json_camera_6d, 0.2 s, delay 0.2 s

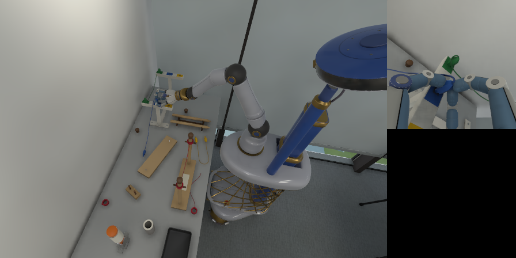R -235 -185 1322, -92 9 38, 10 -90 43, 11, tips 0 -19 134, 8 6 130, -9 7 131. Base. Camera 1175, 5 -62 -78
{"arm": {"position": [-0.235, -0.185, 1.322], "rotation": [-0.379, -0.436, -0.816, 0.096, -0.896, 0.433], "gripper": 0.011, "thumb": [0.000, -0.019, 0.134], "index": [0.008, 0.006, 0.130], "middle": [-0.009, 0.007, 0.131]}, "base": [0.000, 0.000, 0.000]}

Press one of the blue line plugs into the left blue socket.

{"arm": {"position": [-0.235, -0.183, 1.324], "rotation": [-0.377, -0.444, -0.813, 0.096, -0.892, 0.442], "gripper": 0.000, "thumb": [0.000, -0.004, 0.124], "index": [-0.003, -0.004, 0.121], "middle": [0.003, -0.003, 0.120]}, "base": [0.000, 0.000, 0.000]}
